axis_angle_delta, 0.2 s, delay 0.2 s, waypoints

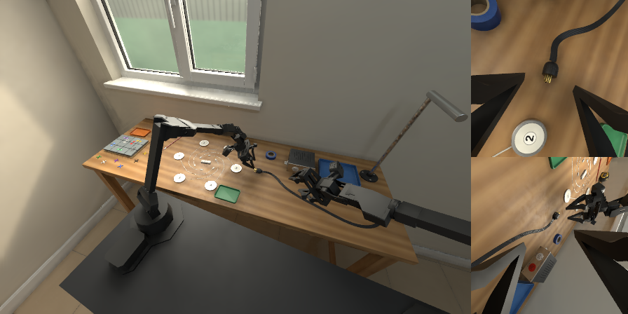R 349 -13 983, 46 63 -63, 2 70 72, 66. L 490 207 881, 3 -51 -86, -96 -26 12, 66. Camera -131 33 1512, 67 30 -68, 40 -92 0

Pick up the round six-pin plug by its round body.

right position: 1.1 1.6 -0.6; rotation: -0.50 -0.68 0.54 12.3
left position: 0.1 0.0 -0.1
